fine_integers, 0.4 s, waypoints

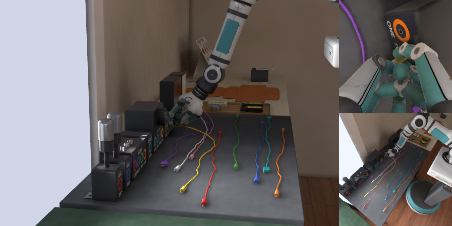R 712 60 39, 59 0 -81, 26 -95 18, 14, tips 0 14 124, 11 -8 144, 4 12 145, 15 -11 103, 22 8 80. Base. Camera 359 1984 519, 19 -96 -21, -98 -19 0
71231,5961,3920,28606,4647,9348,1437,0,1398,12442,1137,-813,14435,400,1241,14503,1513,-1070,10278,2208,808,7959,0,0,0

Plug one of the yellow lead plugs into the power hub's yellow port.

71099,5950,3913,28610,4641,9342,2386,0,2773,10016,409,1066,13604,835,-734,13627,1201,-1747,9317,1987,641,9377,-19,6,2
